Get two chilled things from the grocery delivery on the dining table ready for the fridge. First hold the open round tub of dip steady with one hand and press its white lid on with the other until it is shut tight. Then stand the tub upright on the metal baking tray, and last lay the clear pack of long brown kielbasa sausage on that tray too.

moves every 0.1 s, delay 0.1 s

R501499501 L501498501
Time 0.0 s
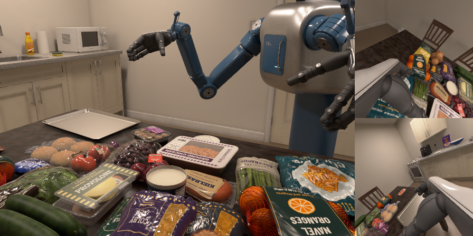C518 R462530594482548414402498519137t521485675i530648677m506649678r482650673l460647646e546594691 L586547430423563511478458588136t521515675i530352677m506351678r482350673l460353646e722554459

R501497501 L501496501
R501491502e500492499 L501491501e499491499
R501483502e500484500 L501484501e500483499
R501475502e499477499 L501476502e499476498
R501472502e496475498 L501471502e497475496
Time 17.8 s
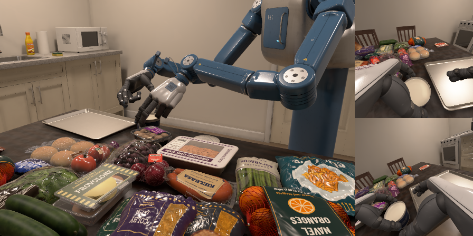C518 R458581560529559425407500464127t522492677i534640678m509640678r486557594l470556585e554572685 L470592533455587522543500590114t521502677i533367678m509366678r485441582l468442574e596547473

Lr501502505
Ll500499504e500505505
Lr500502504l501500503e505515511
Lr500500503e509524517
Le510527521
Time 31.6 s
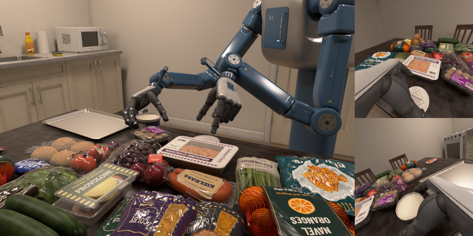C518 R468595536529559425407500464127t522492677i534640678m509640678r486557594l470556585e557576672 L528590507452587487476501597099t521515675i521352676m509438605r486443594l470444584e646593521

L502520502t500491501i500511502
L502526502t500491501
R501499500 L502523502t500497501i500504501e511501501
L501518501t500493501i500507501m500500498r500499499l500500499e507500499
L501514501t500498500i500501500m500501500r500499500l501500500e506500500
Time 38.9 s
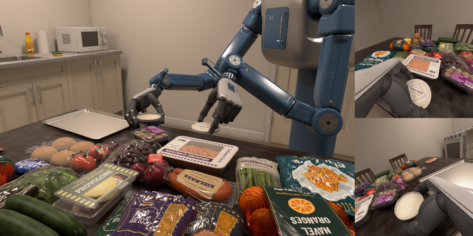C518 R468598536529559425407500464090t521510677i533623678m508621678r486561579l469559572e557576672 L528589508451586488477500597074t521500677i522371678m509438603r486443592l470444583e648593521

L487472506500511500500e480494488
L482485508500515500500
L478495509500519500500
L475497510500520500500
L475498510500521500500
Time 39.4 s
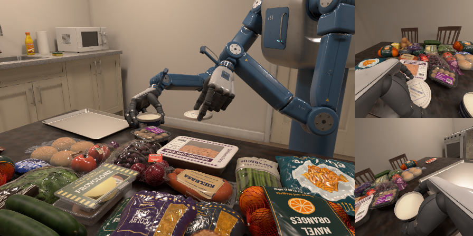C518 R468598536529559425407500464090t521510677i533623678m508621678r486561579l469559572e557576672 L519579512450587500500500600074t521499677i522371678m509438603r486443592l470444583e640590516

L475498511500521501500e497492479
L475499511500521501500e498492477
L475498510500521501500e496491477
L475499510501521501500e494492479
L475498511501521501500e493491479
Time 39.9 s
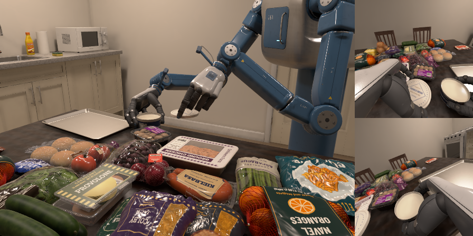C518 R468598536529559425407500464090t522510677i533623678m508621678r486561579l469559572e558576672 L506579517454587516534501594074t521499677i522371678m509438603r486443592l470444583e637587506

L474499511501521501500e491490479
L474498511500521501500
L474499511501521501500
L474498511501521502500
Rt501523499 L474499511501521502500
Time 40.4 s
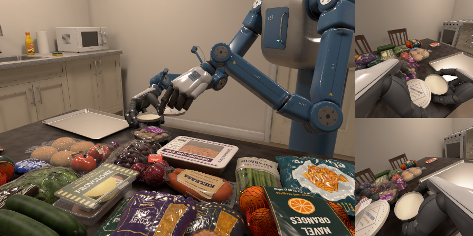C518 R468598536529559425407500464090t522510677i533623678m508620678r486561579l469559572e558576672 L493579524463587532565500576074t521499677i522371678m509438603r486443592l470444583e631581496

L474498511501521501500
L474499512501520501500
L474498512501520501500
L474500512500518501500
L474502511500515501500
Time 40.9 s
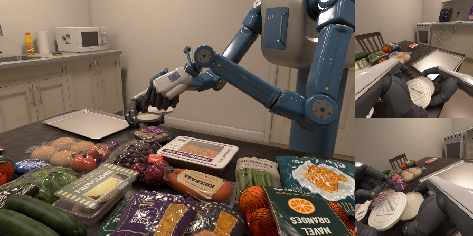C518 R468597536529559425407500464090t521510677i533622678m508620678r486561579l469559572e558576672 L480579530477587543588499548074t521499677i522371678m509438603r486443592l470444583e621574488

L474507512501510501500
L476509511501505502500
L485507509
hold
hold
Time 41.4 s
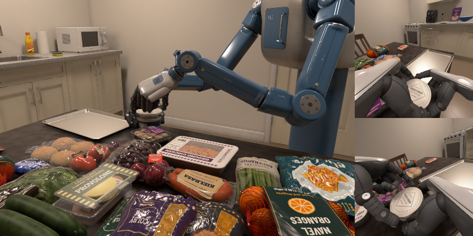C518 R468598536529559425407500464090t521510677i533622678m508620678r486561579l469559572e558576672 L470583534482587546593500536074t521499677i522371678m509438603r486443592l470444583e611570489

R501498500
L501500500
hold
hold
hold
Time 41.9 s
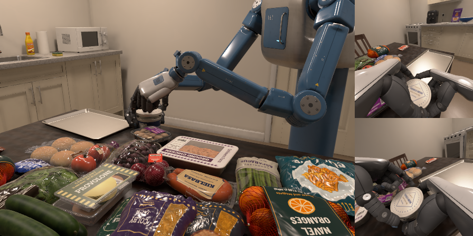C518 R468597536529559425407500464090t521510677i533622678m508620678r486561579l469559572e558576672 L470583534481587546593501537074t521499677i522371678m509438603r486443592l470444583e612570489

hold
R501498501 L501504500
L501507500
L501507500
hold
L501501501
L501502501
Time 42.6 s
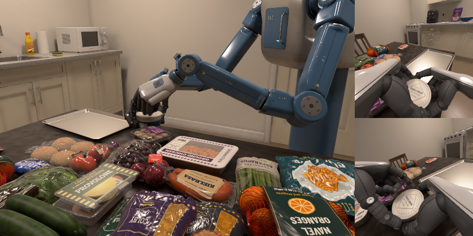C518 R468597536529559425407500464090t521510677i533622678m508620678r486561579l469559572e558576672 L470586534481587546593500537074t521499677i522371678m509438603r486443592l470444583e613571490

L501504501
L500503501
Lt501497500m500500499r500499499l500500499
L501501501
L501500501500501499500
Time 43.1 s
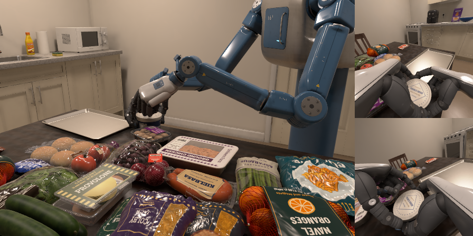C518 R468597536529559425407500464090t521510677i533622678m508620678r486561579l469559572e558576672 L470587534481587546593501537074t521500677i522371678m509438603r486443591l470444583e613571490

hold
Lt500498500
hold
Lt500499500i500501500
Lt500499500i500499500
Lt500501500
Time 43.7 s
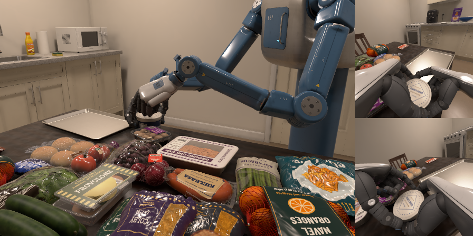C518 R468597536529559425407500464090t521510677i533622678m508620678r486561579l469559572e558576672 L470587534481587546593501536074t522500677i522370678m509438602r486442591l469444582e613571490

Li500499500
L501500501t500502500i500499500
Li500498500
Lt500502500i500497500
Lt500501500i500497500
Li500497500
Li500497500
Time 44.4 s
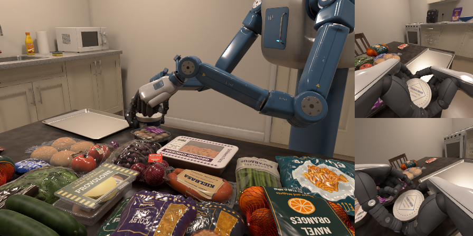C518 R468597536529559425407500464090t521510677i533622678m508620678r486561579l469559572e558576672 L470587534482587546593500536079t522503676i522367678m509438602r486442591l469444582e613571490

L500497501499500499500
L500492502496500499500
L500488503493500498500
L500488504490500496500e480488498
L500490504488500495500m500500502r500500502l500500501
L499491504486500495500m500500503r500501502l500500502
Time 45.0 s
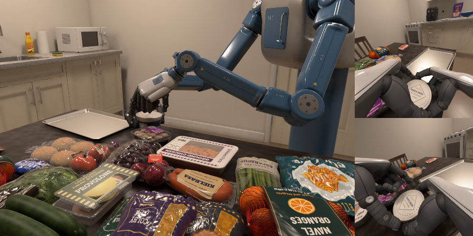C518 R468597536529559425407500464090t521510677i533622678m508620678r486561579l469559572e558576672 L470585534484591539593501536080t522503676i522365678m509438602r486442591l469444582e609569489

L500493504488500496500r500501502
Lm500500502r500500501
Ll501500501
Lr499500501
hold
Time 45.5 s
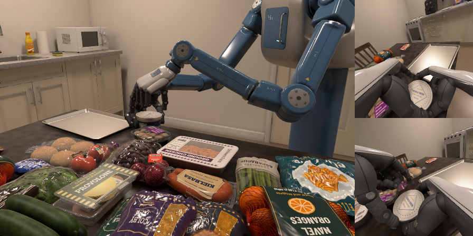C518 R468597536529559425407500464090t521510677i533622678m508620678r486561579l469559572e558576672 L470583534489596525593501537080t522503676i522365678m509438605r486443593l470444584e602565489

hold
hold
L501498501
L501498502
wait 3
Lt500497500i500501500
Lt500494500i500504500
Lt500491500i500508500
Lt499489500i500510500
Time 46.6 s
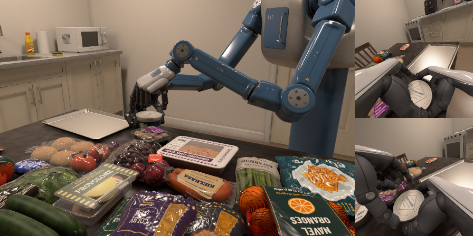C518 R468597536529559425407500464090t521510677i533622678m508620678r486561579l469559572e558576672 L470583535489596525593501536076t522500676i522366678m509438605r486443594l470444585e602565490

Lt499489500i500511500
Lt500488500i500510500
Lt500491500i500510500
Lt500495500i500505500m500500499r500500499l500500499
Lt500501500i499500500m500500501r501500500l501500500
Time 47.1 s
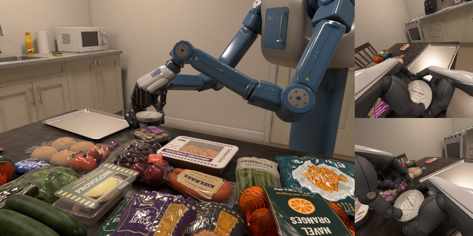C518 R468597536529559425407500464090t521510677i533622678m508620678r486561579l469559572e558576672 L470583535489596525593501536052t522483676i522382678m509438605r486443594l470444585e602565490

Lt500499500i500501500m500500501
Lt500495500i500507500m500500499
Lt500485499i501517498m500500496r499499496l500500497
Lt500499500i500501500m500500499r499500500l499500500
L501502500i500495500m500500501l500500501
L501507500
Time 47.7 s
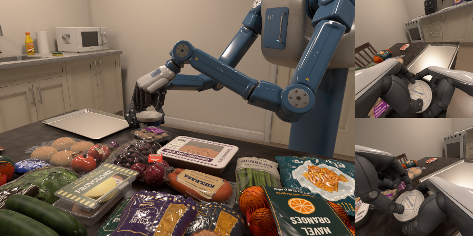C518 R468597536529559425407500464090t521510677i533622678m508620678r486561579l469559572e558576672 L470583535489596525593501536038t522475676i522393678m509438604r486443592l469444583e602565490

L501509501
L501507501m500500501
L500505501t500501500
L501508501
L501510501t499501500
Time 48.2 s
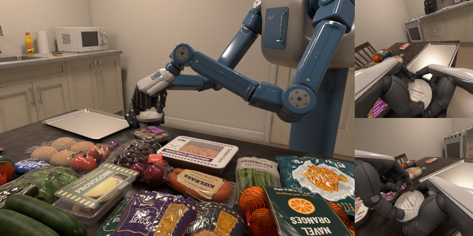C518 R468597536529559425407500464090t521510677i533623678m508620678r486561579l469559572e558576672 L470585535489596525593501536046t522481676i522387678m509438606r486443594l470444585e603566490

Rt503524499m501489498 L501512501i499498500
hold
hold
Lt498500501
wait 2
L503496497
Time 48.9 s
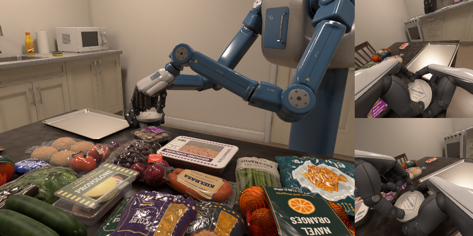C518 R468597536530559425407500464090t521510677i533623678m509621678r486561579l469559572e557576672 L470585535490596526593500536047t522481676i521387678m509438606r486443594l470444585e602565490

L506481492i500497501
L509470481500499502500
R501495501 L514467472500499502500i500501500
R500484502 L518475460501498502500t501500500e516490473
R496471504499502500500 L521484454502498501500
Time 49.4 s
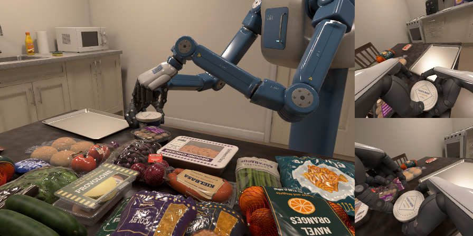C518 R468597536530559425407500464090t521510677i533622678m509620678r486561579l469559572e557576672 L472577528489596525593501537048t520481677i521385679m509438606r486443594l470444585e604564485

R489468508499504500500 L523492447502497501500
R481474514500506500500 L524495446502497501500
R470483521500508500500 L524497445502497502500
R462490526500511500500 L524497446503497502500
R457496529500513500500 L524498446503497501500
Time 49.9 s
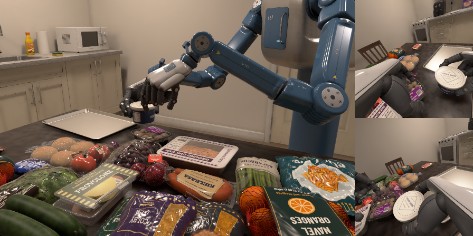C518 R460586541523559422404500471090t521510677i533622678m509620678r486561579l469559572e555574673 L483572503484595528591503541047t521481677i521386678m509438606r486443594l470444585e620561471

R456497529500514500500 L524498446502497501500
R454497530500514501500 L524498445502497501500
R454498530500514501500 L524498446502497502500
R454498531500515501500 L524497446502496502500
R455498530500515500500 L524498446502496501500
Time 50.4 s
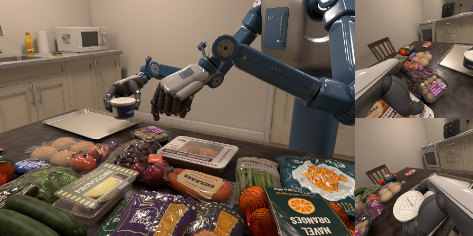C518 R436585555506559419400500493090t521510677i533622678m509620678r486561579l469559572e552572673 L495572475480593531589504546047t521481677i521386678m509438606r486443594l470444585e639556460

R454497530500515501500 L524498446502497501500
R454497530500515501500t504524499e487489489 L524498446502497502500
R455499530501515501500e482485496 L524498446502497502500
R454498530501515501500e480483494 L524498447502496502500
R454498530500515501500e482485487 L523500449502497501500
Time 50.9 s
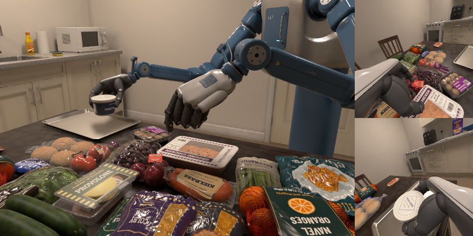C518 R412586569486558420401501517090t521510677i533622678m509620678r486561579l469559572e547568670 L506571447475591533586505551047t521481677i521386678m509438606r486443594l470444585e655550453

R456500529500514501500e484486480 L522503451502497501500
R461505526501512501500e485485480 L520512456501497501500
R465509522501510501500e484484481 L516520464501498501500
R473514518500508501500e485485484 L513531472
R480518514e487486487 L510533478
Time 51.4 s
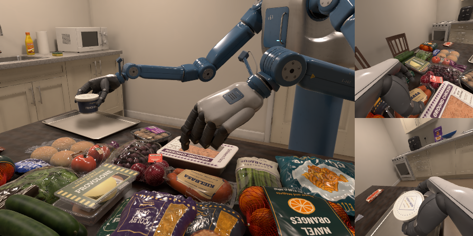C518 R390588583471559424407500536090t522510677i533623678m509620678r486561579l469559572e539560665 L516576424471589536583505555047t521481677i521386678m509438606r486443594l470444585e664546450

R488518509e490489488 L507524488
R494515506501502500500e492492490 L504509497
R498507503
hold
L501498501
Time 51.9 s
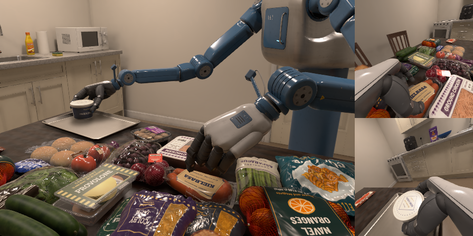C518 R383596586468559426408500540090t522510677i533622678m509620678r486561579l469559572e535557662 L519585418471589536583505555047t521481677i521386678m509438606r486443594l470444585e665548452

hold
hold
R502499501 Lt500501500i501498501m500500501
Lt500508501i503489502m499499516
Lt500520501i506482502m498484545
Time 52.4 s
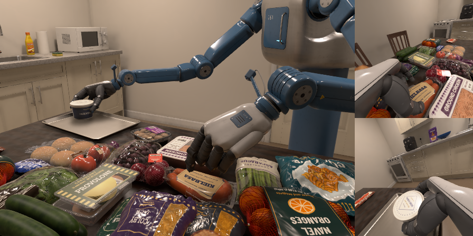C518 R383596587467559426409500540090t522510677i534623678m509620678r486561579l469559572e535557662 L519585417471589535583505555048t521481677i521385679m509438606r486443594l470444585e665548452

Lt500525500i508473499m499442566
Lt500525498i509476497m501424555
R501499501 Lt500517497i507484497m502438525
Lm502468503
Lm501484499
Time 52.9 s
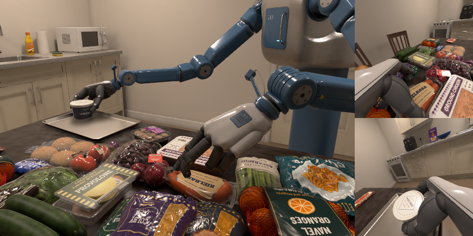C518 R383597587467559426409500540090t523510677i534622678m509620678r486561579l469559572e536557662 L519585417471589535583505555135t521514676i533352677m508363679r486443594l470444585e665548452

hold
R501500500t500512500i499494500m500494500 L500505501t500497501i500503500m500499500
Rt499500500i500500501m500499500r501500500l499500500 L500517501i500501500m500503500
Rt500499500i500501500m500501500 L500527502t500490503i500504501m500507500r500500498l500500498
Ri500501500 L500529501t500499500i501497499m500501500r500500501l501500500
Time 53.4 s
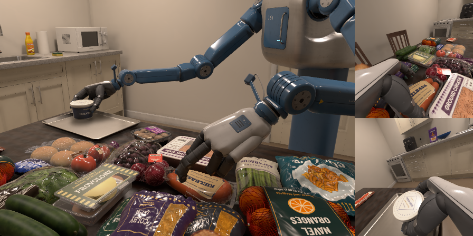C518 R383597587467559426409500541092t522509677i534624679m509621678r486561579l468559572e535557662 L519590418472589536583504555134t521513676i533360680m509355678r486443594l470444585e665549452

Rt500499500m500501500 L501526500t500496501i501495499m500501500r500500501
R501499501i500501500m500501500r499500500l501500500 L501522501t500503499i501492497m500498500r500500501l500500501
Rt500495500i500505500m500505500r499500501l501500501 L501517501t500501500i500495498
Rt500493500i500510500m500511500r500496504l502498504 L501514502
Rt499490500i500511500m500512500r500497509l502497508 L501509501i500501500
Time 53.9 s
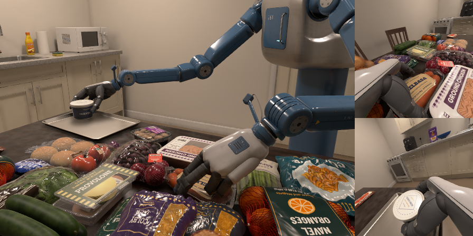C518 R383597586467559426409500541100t522506677i534627678m510625678r486561580l468559572e535557662 L519602417471589536583505555135t522511676i534355678m509356678r486443594l469445585e664553456

Rt499492500i500508500m499510500r500498506l501498505 L501505501l501500500
Rr500499504l501497505
R501498501r500500503l501498504
Lt498499500
R502497502r500500503 Lt499498500i500502500m500502500
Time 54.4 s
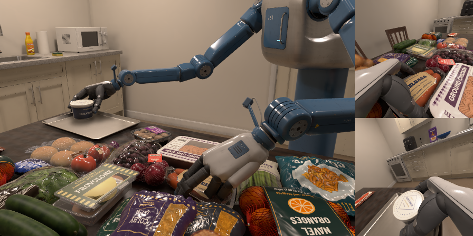C518 R383597586467559426409500540120t521496677i534637678m509637678r486557589l470555581e535557662 L519604417471589535583505555135t522512676i534356678m509356678r486443594l470444585e663554457

R506489511r500500503l500500502 Lt499495500i500506500m500505500
R510480521r500500503l500501502 Lt499491500i500509500m500508500
R513474529r500500503 L501499502t499488500i500510500m499511500
R515474530 Lt499486501i500510500m499512500
R516475533 Lt499497501i500511500m499512500
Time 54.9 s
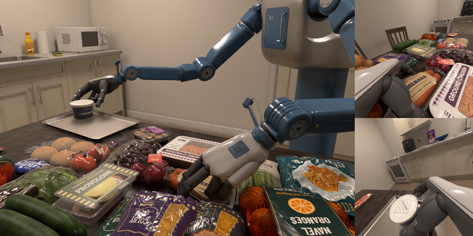C518 R387590595466559427409500541120t521496677i534637678m509637678r486557593l470555584e539561668 L519604417471589535583505555120t522506676i534366678m509364678r486443594l470444585e663554457

R517476536 Li500506501m500512501
R519476542 Li500500501m500512500
R521476545499498500500 Lm500512500
R522476549e513501547 Lt499497501m499512500
R523477549e513498548 Li500499500m499507500
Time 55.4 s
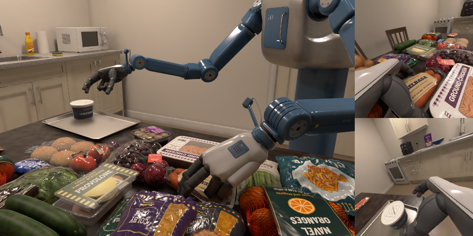C518 R396578615466559427409500542120t521496677i534637678m509637678r486557594l470555584e546566686 L519604417471589535583505556116t522509676i534367678m510375678r486443594l470444585e663554457

R523477549 Lt499486502i500504500m499504499r500500498l500500498
R521478545 Lt500474503i499509501m499508499r500500496l501500496
R514485530 Lt500466502i499514501m499513498r500500496
R506494513 L501500501t500469501m500514498r500500496l501499496
R501499501 Lt500474500i500511500m500513498r500500496l501499496
